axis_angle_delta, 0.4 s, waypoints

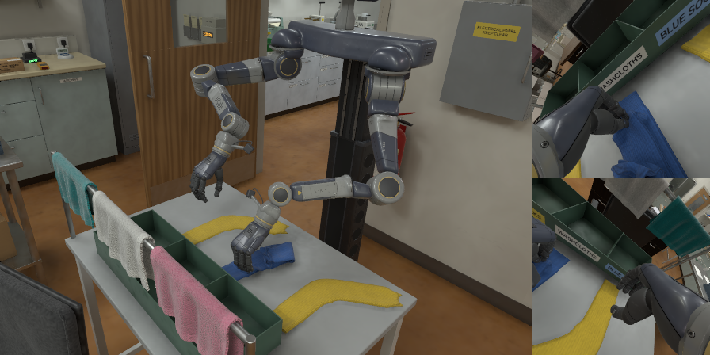R 518 -82 154, 0 0 -100, 100 2 0, 33, tips 15 23 124, 21 70 125, 4 71 125, -13 71 122, -28 73 109. L 550 126 27, 0 0 -100, -100 6 0, 0, tips 15 -40 126, 21 -51 126, 3 -50 127, -13 -47 122, -28 -51 109. Base. Camera 1133 829 794, -61 -65 -46, -74 67 4

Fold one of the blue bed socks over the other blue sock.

right position: 0.0 0.0 0.0; gripper: 3.3; thumb: 0.0 0.0 0.0; index: 0.0 0.0 0.0; middle: 0.0 0.0 0.0; ring: 0.0 0.0 0.0; little: 0.0 0.0 0.0
left position: -0.1 0.0 0.4; thumb: 0.2 -2.5 -1.1; index: -0.1 1.2 -0.5; middle: 0.1 1.0 -0.5; ring: 0.0 0.0 0.0; little: 0.1 0.2 0.0
base: 0.0 0.0 0.0
